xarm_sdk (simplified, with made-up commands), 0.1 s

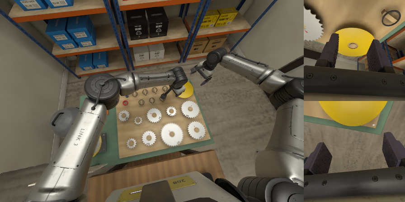R 540 -392 108, -6 17 -98, 94 34 0, 94. L 475 -214 110, 6 -17 -98, 94 34 0, 53. Base. Camera 215 -11 687, 35 -7 -93, -19 -98 0
right.set_servo_cartesian([539.8, -391.7, 108.3, -180.0, -10.2, 110.0])
right.set_gripper_position(850)
left.set_servo_cartesian([474.6, -214.2, 109.5, 180.0, 10.2, 109.8])
left.set_gripper_position(479)
base.move(0.0, 0.0, 0.0)

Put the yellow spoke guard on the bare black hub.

right.set_servo_cartesian([540.3, -391.8, 104.9, -180.0, -10.2, 110.0])
left.set_servo_cartesian([475.5, -214.5, 105.6, 180.0, 10.2, 109.8])
base.move(0.0, 0.2, 0.0)
